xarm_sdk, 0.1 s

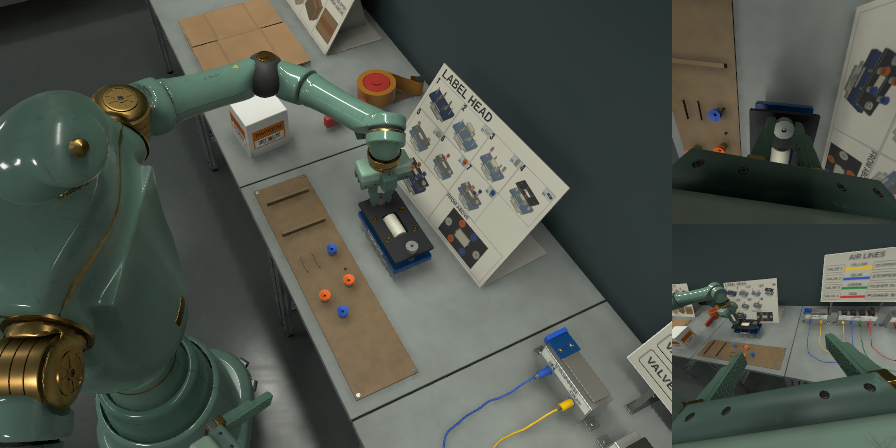R 416 -320 1262, 64 65 -41, 73 -68 5, 110. L 548 295 956, 1 0 -100, 94 33 1, 24. Base. Camera 473 -530 2000, -2 58 -81, 100 3 0
right.set_servo_cartesian([415.9, -320.3, 1261.6, 172.3, -65.8, 53.8])
right.set_gripper_position(850)
left.set_servo_cartesian([548.0, 294.8, 955.9, 179.6, 0.4, 109.4])
left.set_gripper_position(189)
base.move(0.0, 0.0, 0.0)

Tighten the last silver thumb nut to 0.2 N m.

right.set_servo_cartesian([416.0, -320.7, 1261.6, 172.3, -65.8, 53.8])
left.set_servo_cartesian([547.6, 294.8, 956.5, 179.6, 0.1, 81.9])
left.set_gripper_position(0)
base.move(0.0, -0.1, 0.0)
